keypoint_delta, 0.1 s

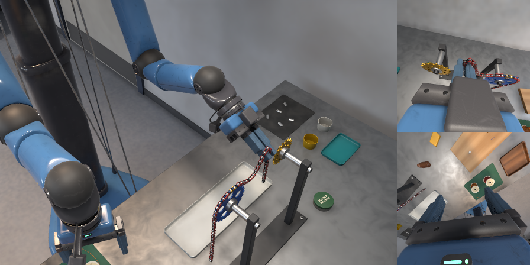R -202 736 370, 1 100 -2, -96 1 -28, 94. L 164 719 613, 62 49 -61, -70 0 -71, 8. Camera 1032, 0 73 69, 100 0 0

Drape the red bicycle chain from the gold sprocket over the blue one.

R500500500 L498511498504501503497501496
